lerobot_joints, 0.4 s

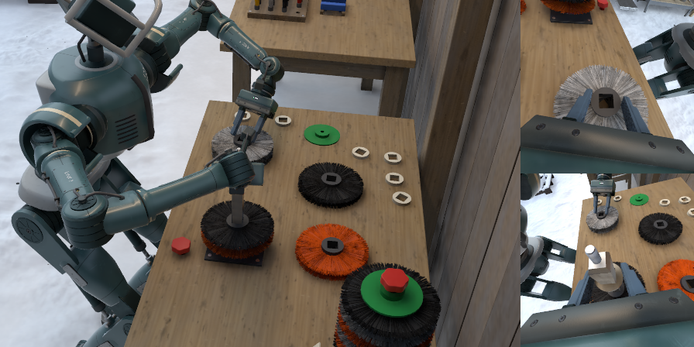R joints 101 49 -93 98 -39 70 -64, 424 -87 963, -24 71 -67, 95 31 -1, 48. L joints 110 91 -126 116 -47 69 -90, 304 276 815, -14 -74 -66, -98 17 1, 53. Torso joints 261. Base. Camera 849 -1239 1932, -24 75 -62, 94 33 3
{"right_j1.pos": 101.0, "right_j2.pos": 48.8, "right_j3.pos": -93.0, "right_j4.pos": 98.3, "right_j5.pos": -39.3, "right_j6.pos": 70.5, "right_j7.pos": -64.5, "right_grip.pos": 44, "left_j1.pos": 110.3, "left_j2.pos": 91.1, "left_j3.pos": -126.4, "left_j4.pos": 116.2, "left_j5.pos": -47.1, "left_j6.pos": 69.0, "left_j7.pos": -89.9, "left_grip.pos": 48, "t1.pos": 261.4, "forward.pos": 0.0, "left.pos": 0.0, "turn_left.pos": 0.0}

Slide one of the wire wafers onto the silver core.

{"right_j1.pos": 90.9, "right_j2.pos": 49.0, "right_j3.pos": -97.1, "right_j4.pos": 99.0, "right_j5.pos": -44.6, "right_j6.pos": 62.5, "right_j7.pos": -72.2, "right_grip.pos": 35, "left_j1.pos": 110.2, "left_j2.pos": 91.0, "left_j3.pos": -126.5, "left_j4.pos": 116.1, "left_j5.pos": -47.0, "left_j6.pos": 68.8, "left_j7.pos": -90.2, "left_grip.pos": 39, "t1.pos": 262.5, "forward.pos": -0.1, "left.pos": -0.2, "turn_left.pos": 0.0}
